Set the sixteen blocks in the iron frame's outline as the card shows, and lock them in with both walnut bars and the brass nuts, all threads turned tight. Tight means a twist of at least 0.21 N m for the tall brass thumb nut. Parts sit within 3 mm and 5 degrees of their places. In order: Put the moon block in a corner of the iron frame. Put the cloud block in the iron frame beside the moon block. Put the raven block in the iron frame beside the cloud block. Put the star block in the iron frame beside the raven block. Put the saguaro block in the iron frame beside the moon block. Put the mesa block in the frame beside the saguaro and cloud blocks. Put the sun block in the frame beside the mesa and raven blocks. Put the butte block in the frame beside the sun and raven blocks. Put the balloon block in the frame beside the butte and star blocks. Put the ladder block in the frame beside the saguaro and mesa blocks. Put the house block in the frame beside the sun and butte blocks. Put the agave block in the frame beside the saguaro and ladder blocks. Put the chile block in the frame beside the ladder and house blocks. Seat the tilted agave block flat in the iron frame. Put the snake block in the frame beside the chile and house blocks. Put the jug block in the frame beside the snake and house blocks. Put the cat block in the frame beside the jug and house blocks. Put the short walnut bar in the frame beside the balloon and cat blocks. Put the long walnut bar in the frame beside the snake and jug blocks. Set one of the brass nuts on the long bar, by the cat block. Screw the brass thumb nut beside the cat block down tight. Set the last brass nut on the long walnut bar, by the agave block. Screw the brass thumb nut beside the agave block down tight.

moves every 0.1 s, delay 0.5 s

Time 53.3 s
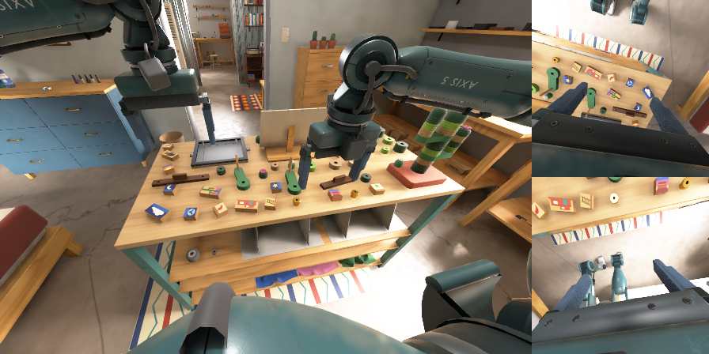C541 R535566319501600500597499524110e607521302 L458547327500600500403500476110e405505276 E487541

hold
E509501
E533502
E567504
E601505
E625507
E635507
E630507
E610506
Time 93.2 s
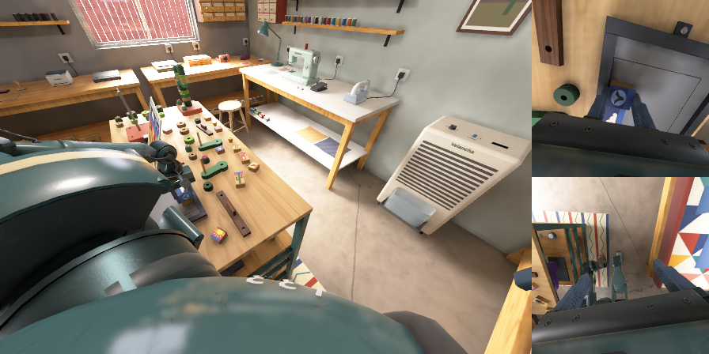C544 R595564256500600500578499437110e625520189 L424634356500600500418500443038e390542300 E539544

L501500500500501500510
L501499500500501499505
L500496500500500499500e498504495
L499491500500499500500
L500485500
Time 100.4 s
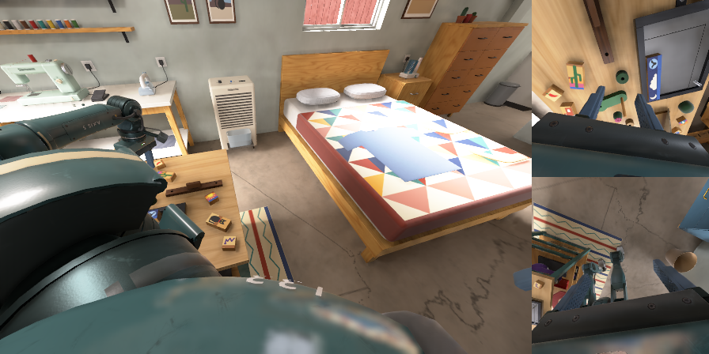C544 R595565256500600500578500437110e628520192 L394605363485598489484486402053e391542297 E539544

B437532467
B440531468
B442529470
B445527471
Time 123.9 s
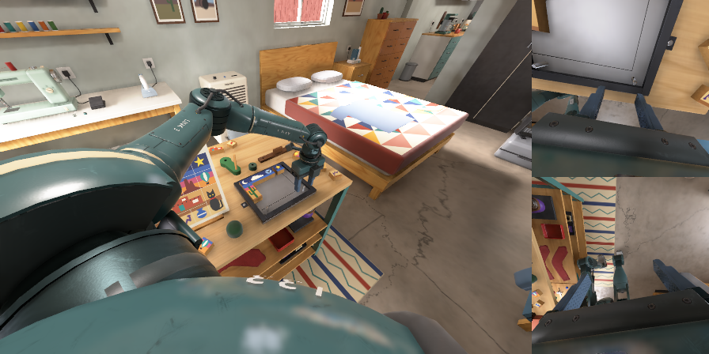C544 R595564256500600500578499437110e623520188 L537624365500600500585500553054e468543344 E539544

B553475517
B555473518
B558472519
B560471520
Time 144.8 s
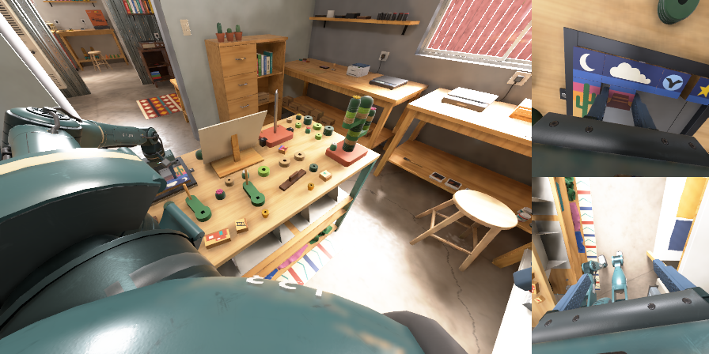C544 R595565256500600500578499437110e625520189 L397635383500600501420500440038e401542318 E539544

L501484501
L500479500e491498490
L499476497500501500500e489497488
L497475492500502500510
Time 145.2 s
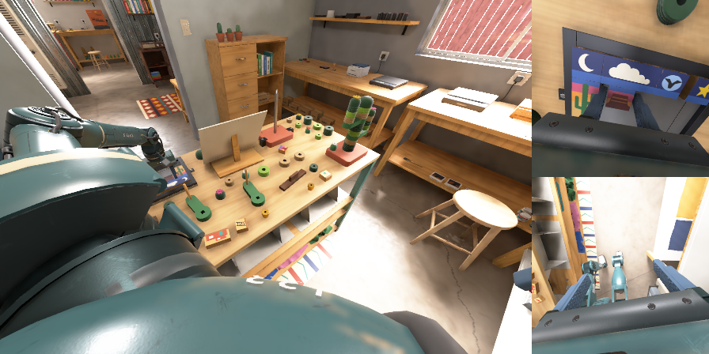C544 R595565256500600500578499437110e625520189 L396635383500600500420500440046e402542319 E539544

L494470484500503500500
L491465475500505500500
L489464469500506500500
L489466468500506500500
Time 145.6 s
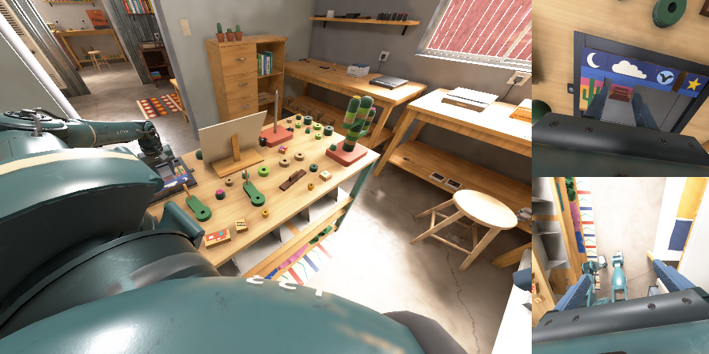C544 R595565256500600500578499437110e625521189 L397628383500600501420500440043e399542315 E539544

L492474475499504500500
L495485484499503500500
L498494493
L499498498
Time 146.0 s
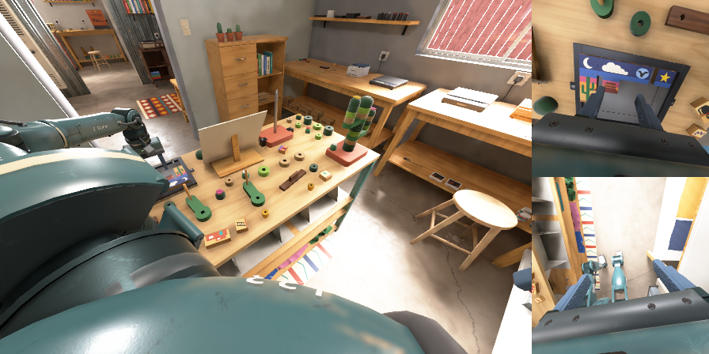C544 R595565256500600499578499437110e625520189 L394614375500600501417500445053e392541304 E539544

hold
hold
hold
B496500496
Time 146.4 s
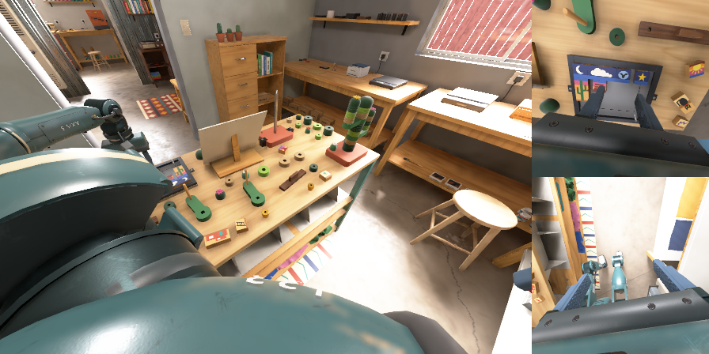C544 R595565256500600500578499437110e625520189 L391605366499600501414500449053e386540291 E539544

B489499489
B481499480
B474499472
B467499465
B460499458
B454499451
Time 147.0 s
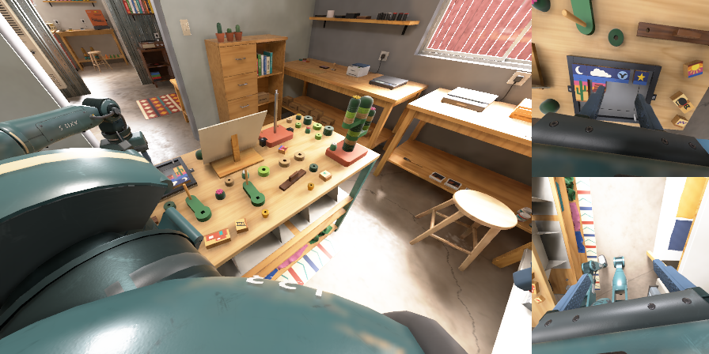C544 R595565256500600499578499437110e624520189 L390605365499600501413500450053e386540290 E539544

B448499445
B443499439
B438499434
B434499430
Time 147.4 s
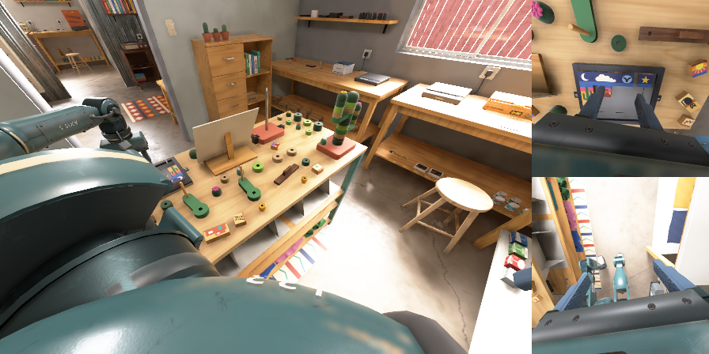C544 R595565256500600499578499437110e624520189 L390605365499600501413500450053e386540290 E539544

B431500427
B429500424
B428500423
B427500422
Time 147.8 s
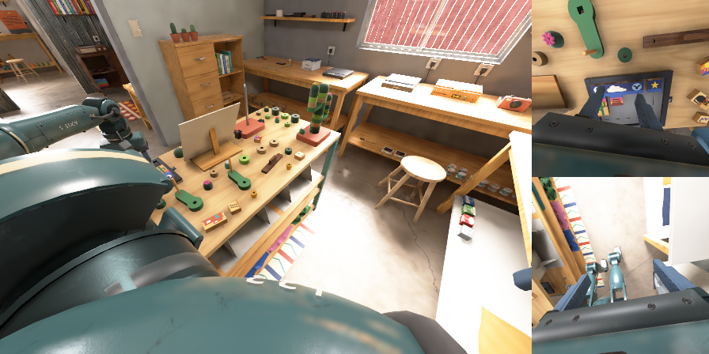C544 R595565256500600499578499437110e624520189 L390605365499600501413500450053e386540291 E539544

B427501423
B428501423
B429500424
B432500427
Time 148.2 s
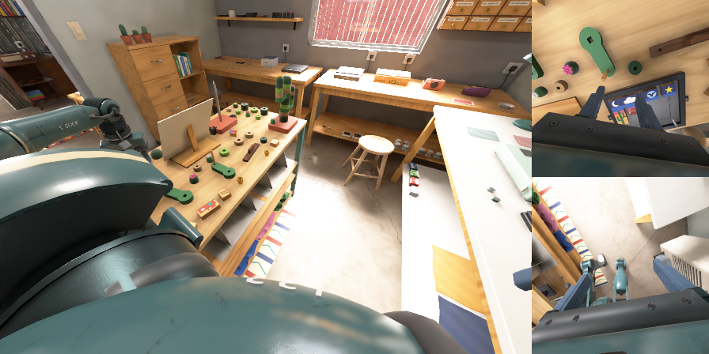C544 R595565256500600500578500437110e621520182 L390604366499600501413500450053e386540291 E539544

B435499431
B440499436
B444499440
B449499446
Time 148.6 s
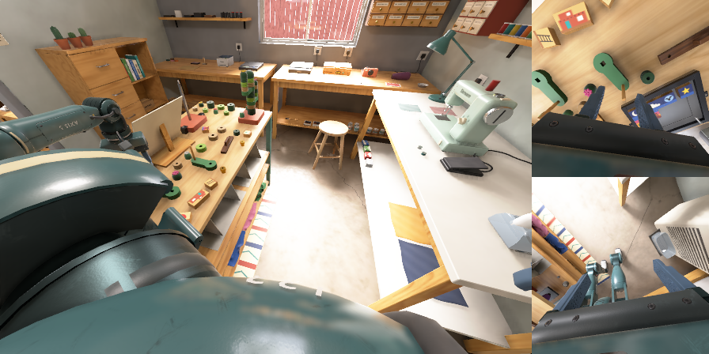C544 R595565256500600500578500437110e624520189 L390605366499600501413500450053e386540291 E539544

B455499451
B462499459
B468499466
B475499474
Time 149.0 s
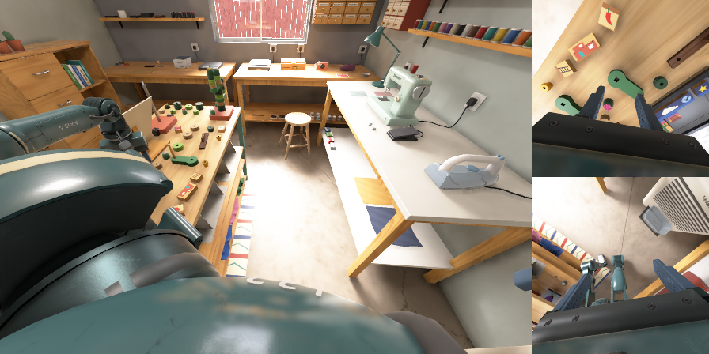C544 R595565256500600500578500437110e625520189 L391605366499600501413500450053e386540291 E539544

B483499482
B491499490
hold
hold
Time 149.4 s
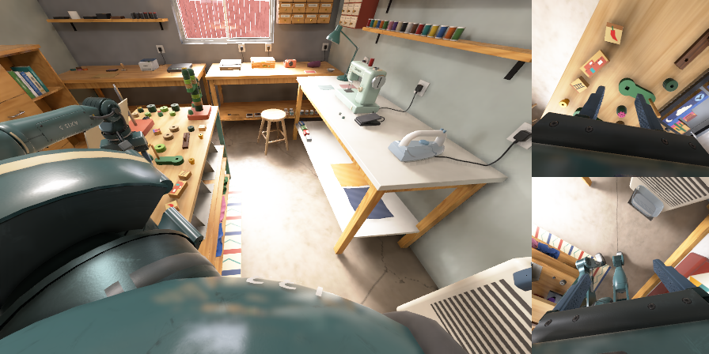C543 R595565256500600500578500437110e625520189 L391605366499600501413500450053e386540291 E539544

hold
hold
hold
hold
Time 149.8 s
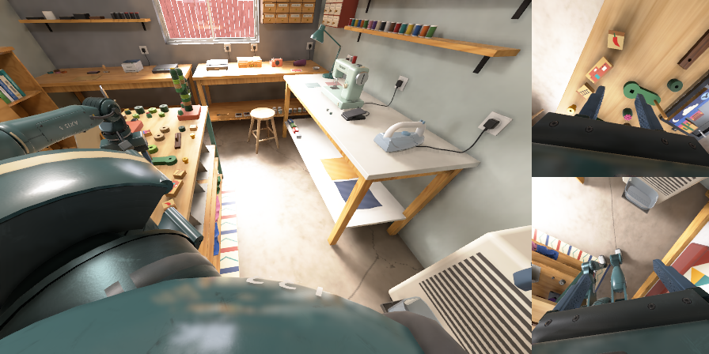C543 R595565256500600500578500437110e625520189 L391605366500600501413500450053e387540291 E539544

B497500498
B492501495
B487502491
B482503488
B478503486
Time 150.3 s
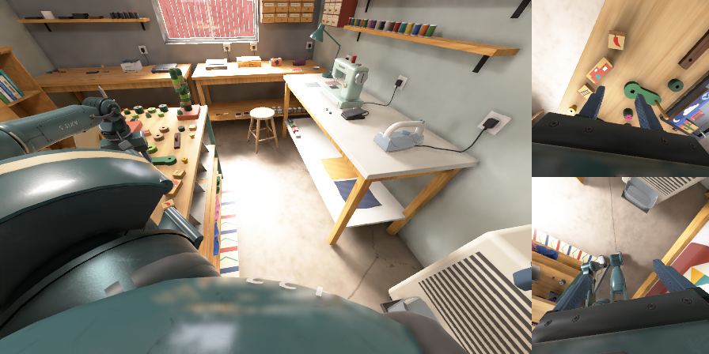C544 R595565256500600500578499437110e625520189 L391605365500600501413500450053e386540291 E539544

B473504483
B469504480
B465505477
B462506475
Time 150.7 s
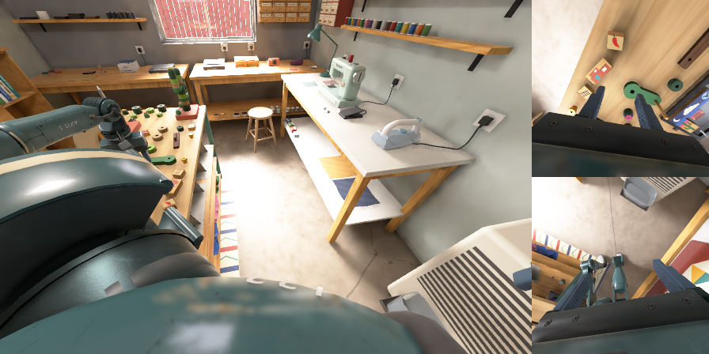C544 R595565256500600499578499437110e625520190 L391605365499600501413500450053e387540291 E539544

B458507473
B454507470
B451508468
B447508465
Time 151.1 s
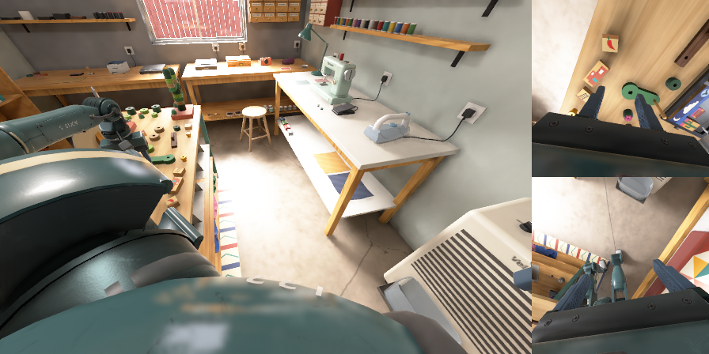C544 R595565256500600499578499437110e626520191 L391605365499600501413500450053e387540291 E539544

B444509463
B441510461
B438510459
B435511458
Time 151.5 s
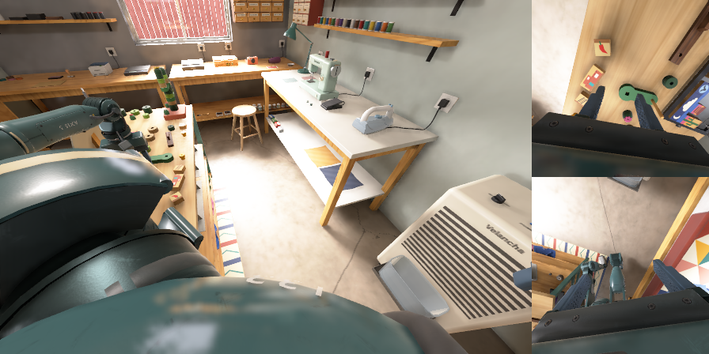C544 R595565256500600500578499437110e625520189 L391605365499600501413500450053e386540291 E539544

B433511457
B431512455
B430512453
B428512452
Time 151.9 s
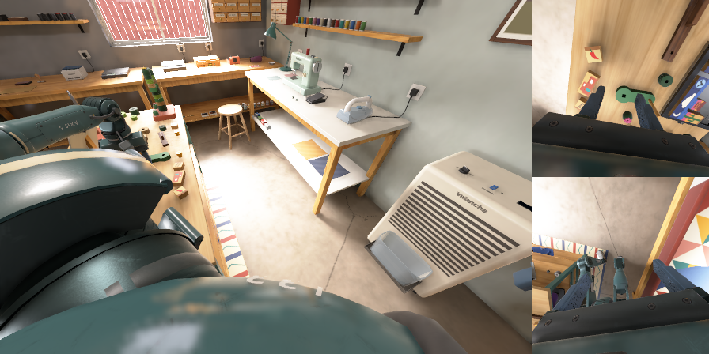C544 R595565256500600500578500437110e624520189 L390605365499600501413500450053e386540291 E539544

B427512452
B425513451
B424514451
B424513451
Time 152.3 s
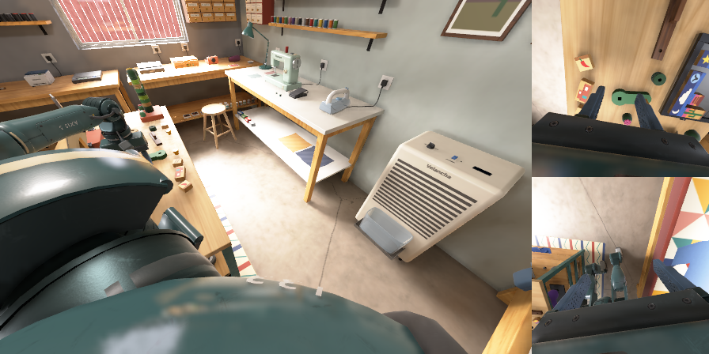C544 R595565256500600500578500437110e625520189 L390605365499600501413500450053e386540291 E539544

B425513451
B425513450
B424513450
B425513451
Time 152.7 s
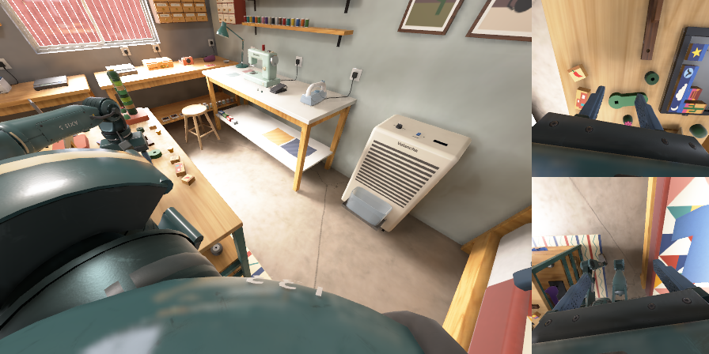C544 R595565256500600500578500437110e628520194 L390605365499600501413500450053e388540292 E539544

B426513451
B427513452
B429512453
B430512455
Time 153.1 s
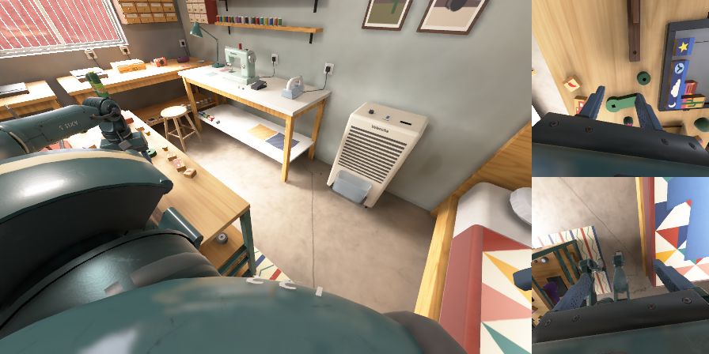C544 R595565256500600500578500437110e628520194 L390605365499600501413500450053e388540292 E539544

B432511456
B434511457
B437511458
B440510460
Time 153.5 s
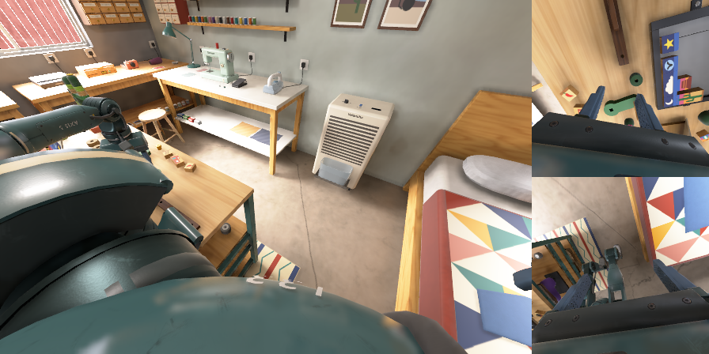C544 R595565256500600500578500437110e628520194 L391605365499600501413500450053e388540292 E539544

B442509462
B445509464
B448508466
B452508469
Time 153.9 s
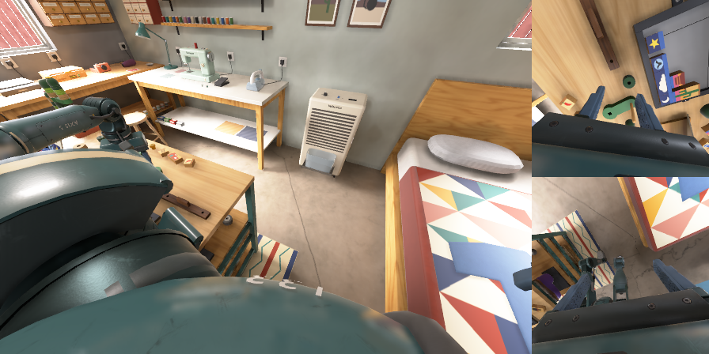C544 R595565256500600500578500437110e628520193 L391605366499600501413500450053e388540292 E539544

B456507471
B459506473
B463505476
B468505479
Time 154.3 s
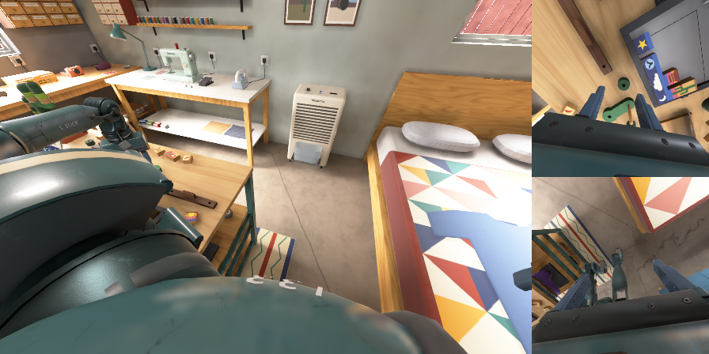C544 R595565256500600500578500437110e625520189 L391605366499600501413500450053e386540291 E539544

B472504482
B476503484
B480503487
B485502490
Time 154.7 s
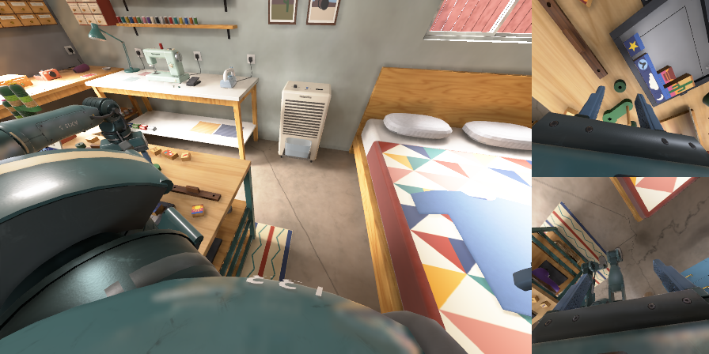C544 R595565256500600500578499437110e625520189 L391605365500600501413500450053e387540291 E539544

B489501493
B494501496
hold
hold
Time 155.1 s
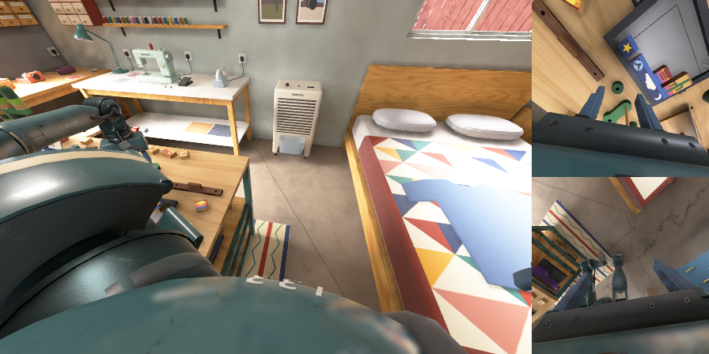C544 R595565256500600500578499437110e626520190 L391605366500600501413500450053e387540291 E539544

hold
hold
hold
hold
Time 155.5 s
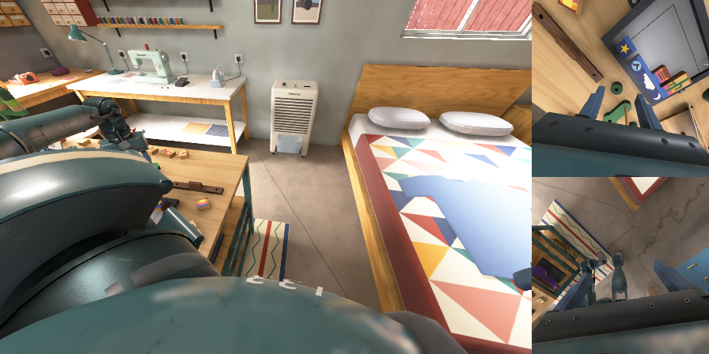C543 R595565256500600500578500437110e625520189 L391605366500600501413500450053e386540291 E539544

L506502498500501500500
L513504495499502500500
L526509491499503500500
L538513489500505500500
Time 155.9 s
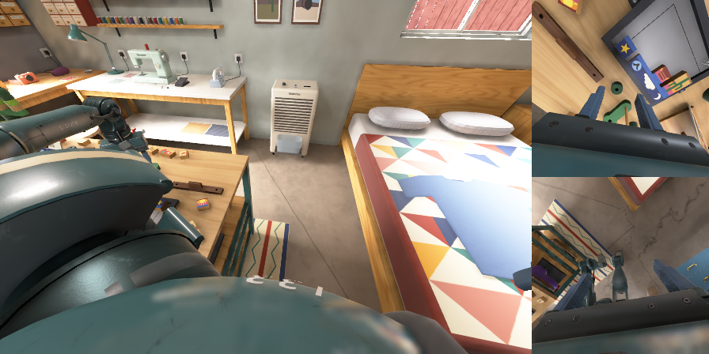C544 R595565256500600500578499437110e625520189 L391605365500600501413500450053e386540291 E539544

L549516486500507500500e500501499
L555518485500508499500e502503505
L558519485500508499500e504501512
L557519484499508500500e506500517
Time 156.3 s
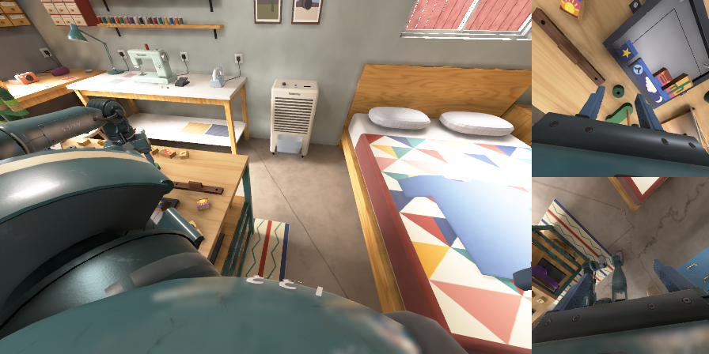C544 R595565256500600500578499437110e625520189 L394606364499600500413499451053e386540290 E539544

L553519485499507500500
L547518487500506499500
L534516490500505499500
L522513494
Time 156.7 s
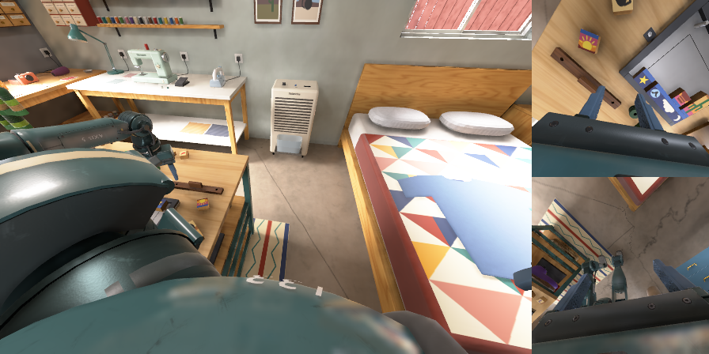C544 R595565256500600500578499437110e625520189 L415613359500600500408500461053e386540291 E539544

L511509497500502500500
L504505499500501500500
hold
L499501500
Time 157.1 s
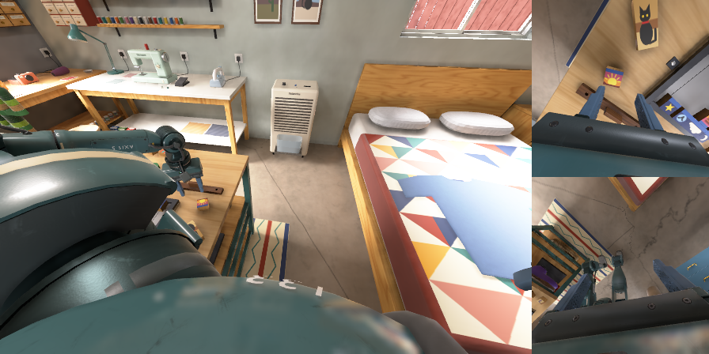C544 R595565256500600499578499437110e625520189 L437621353500600500405500470053e390540299 E539544

hold
hold
hold
L497507504
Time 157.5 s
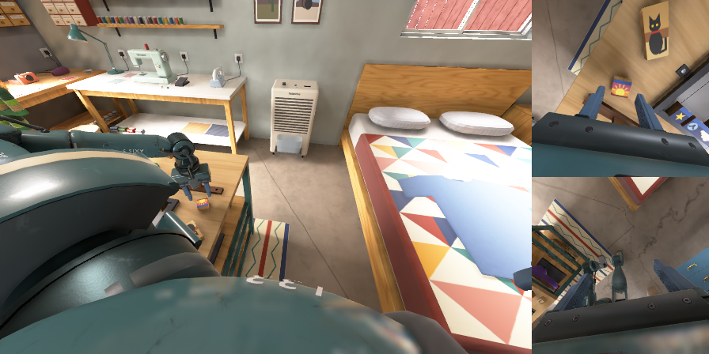C544 R595565256500600500578499437110e625520189 L441624352499600500404499472053e392540304 E539544

L494516508500500499500
L496523506
L499525502
L500522500
L499518500
L500511500
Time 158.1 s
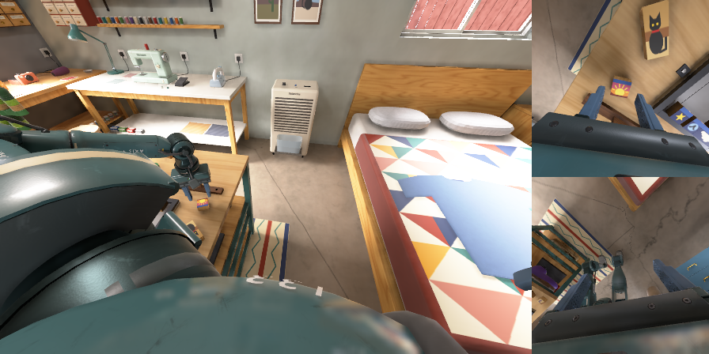C544 R595565256500600500578499437110e625520189 L441625352500600500404500472053e392540304 E539544

L500506500
hold
hold
hold
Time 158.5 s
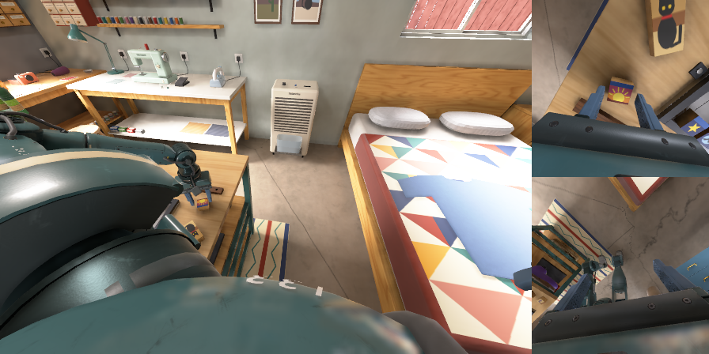C544 R595565256500600500578499437110e625520189 L439635354500600500404500472053e395540309 E539544

L500500500500500500476
hold
hold
hold
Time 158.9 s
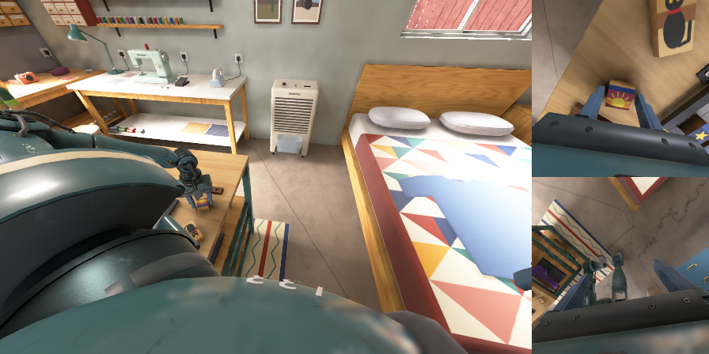C544 R595565256500600500578499437110e625520189 L439639354500600500404500472053e396540311 E539544

hold
hold
L500497500
L499493500
L499486500
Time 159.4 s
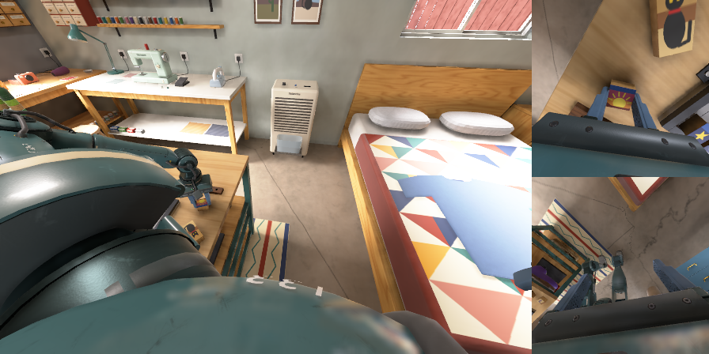C544 R595565256500600500578499437110e625520189 L439639354500600500404500472039e396540311 E539544

L500478500e493502486
L500473500500499500500
L499472500500498500500
L495475500499493500500
L490480501499485500500
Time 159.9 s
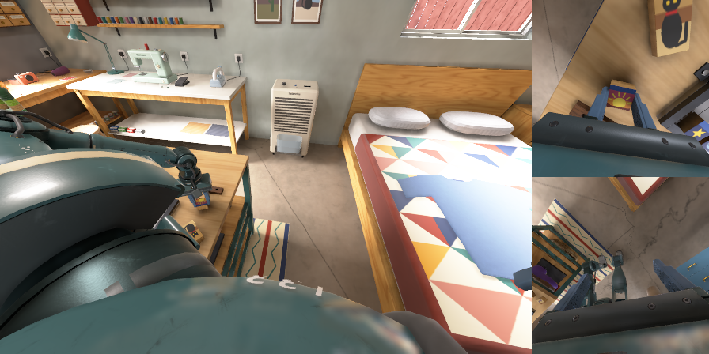C544 R595565256500600500578499437110e625520189 L439637354500600500404500472039e395540310 E539544

L482485502500475500500
L474489502500465500500e492502481
L468491501500457500500e492502480
L466493501500454500500e492503478
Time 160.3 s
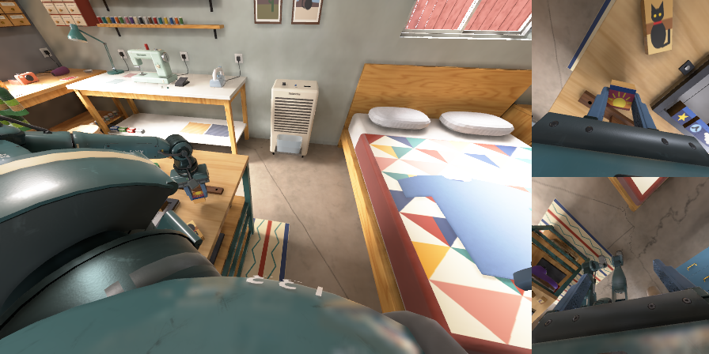C544 R595565256500600500578499437110e625520189 L439625354500600500405501470039e392540304 E539544

L464493499499453501500e493501480
L464494497499452501500e494502480
L464496496500452500500e494500479
L464499494500453500500e495502479
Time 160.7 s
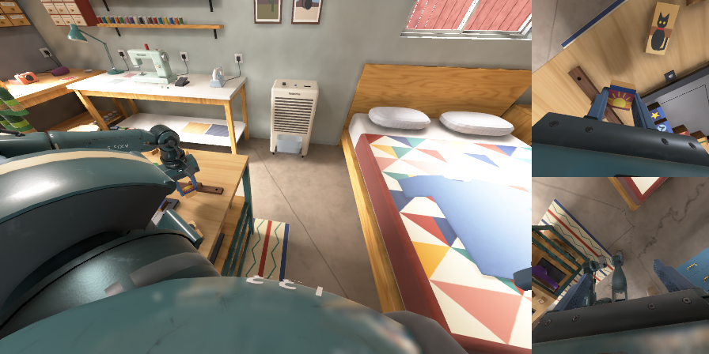C544 R595565256500600500578499437110e625520189 L432620354501600500420501440039e389540297 E539544

L463503493500452501500e496502481
L464506491500452501500e497502483
L463508489500452500500e497501482
L463508488500452500500e498504483
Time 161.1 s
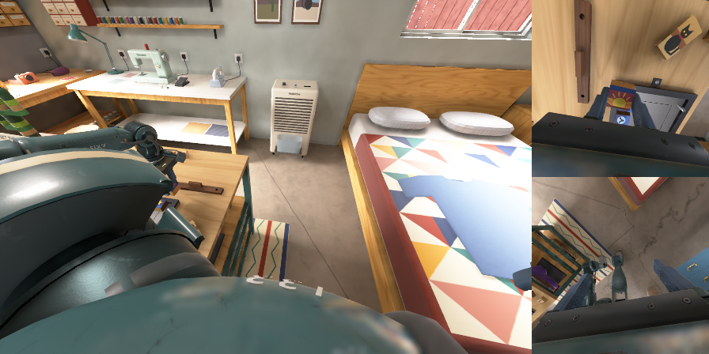C544 R595565256500600500578499437110e625520189 L415616353500600500486500401039e386541289 E539544

L465508487500454500500e498503483
L468509487500458500500e499504487
L474509488500465501500e499504488
L482509491500475501500
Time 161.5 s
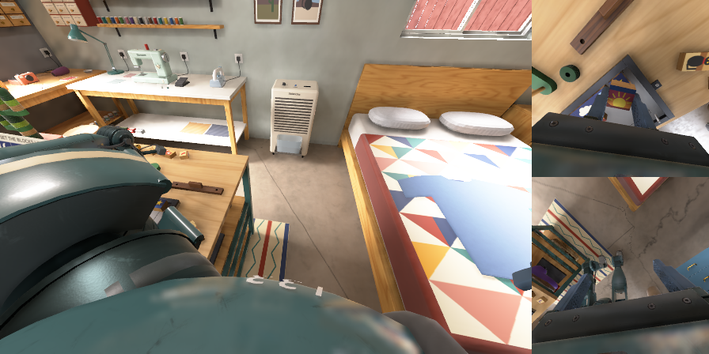C544 R595565256500600500578499437110e625520189 L401618351500600500546500411039e384542280 E539544

L489509494499485500500
L495506498
L499504500500499500500
hold
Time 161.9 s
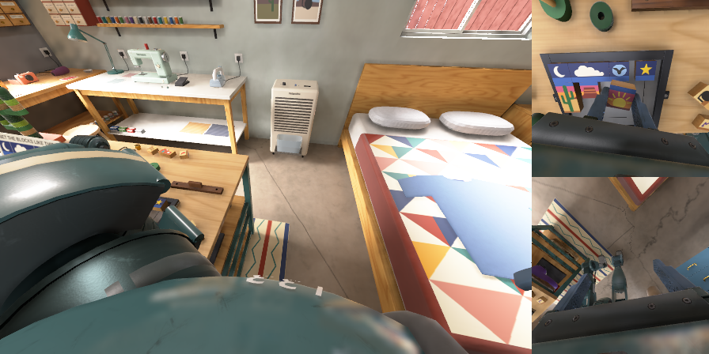C544 R595565256500600500578499437110e624521189 L385622344500600500594500465039e383543273 E539544

hold
L500500500500500500500
hold
hold
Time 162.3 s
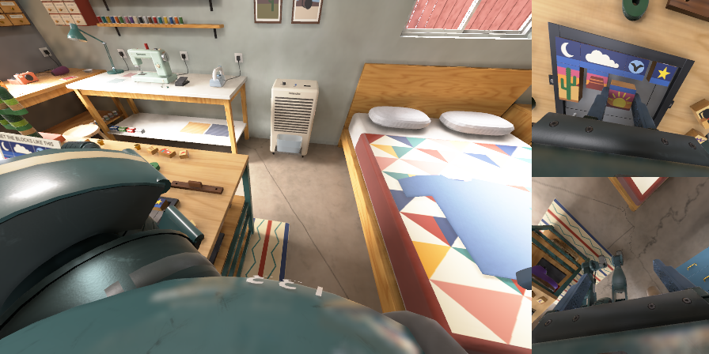C544 R595564256500600500578499437110e624520189 L381624342500600500599500484039e383543272 E539544

L503505498
L505511497
L504517498
L501519500e501507504
L500517501e501507504
L499512501e501505503
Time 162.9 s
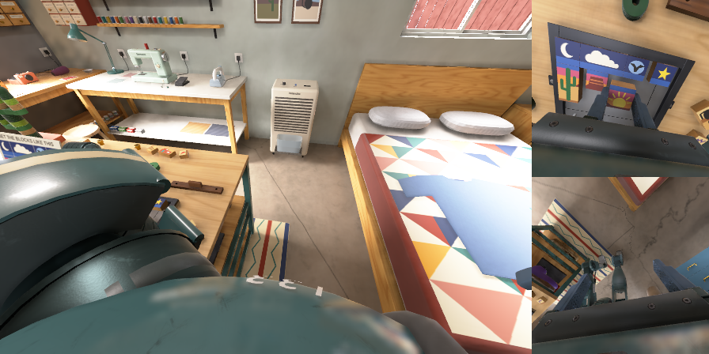C544 R595564256500600500578499437110e624520189 L381624342500600500599500484039e383543272 E539544

L495507501e501504502
L491503502
L492503504
L496503505
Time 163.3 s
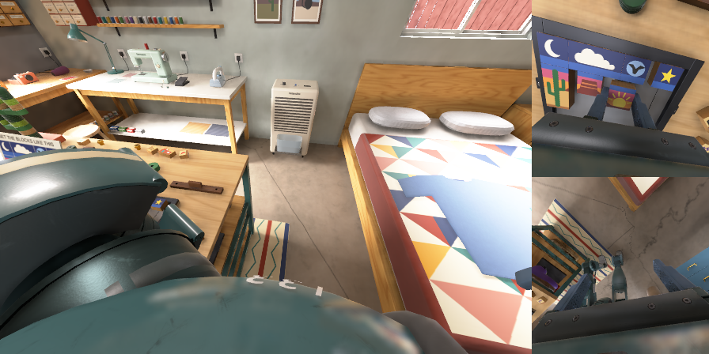C544 R595564256500600500578499437110e624520189 L382632342500600500599500483039e383545273 E539544

hold
hold
hold
L500500501500500500510
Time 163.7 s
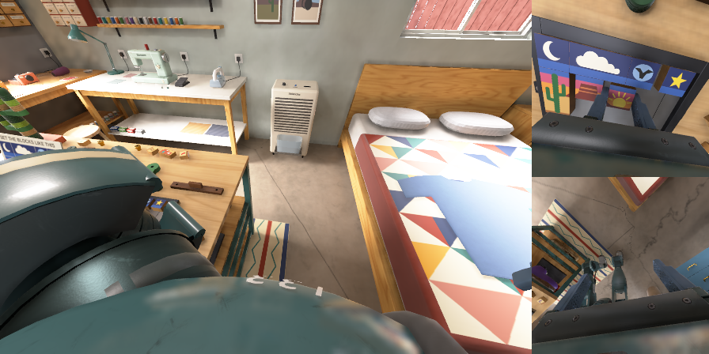C544 R595565256500600500578499437110e625520189 L380636342500600500599500484039e384548274 E539544

L500500500500500500505
L500496500
L500490499
L500483499
L501479500
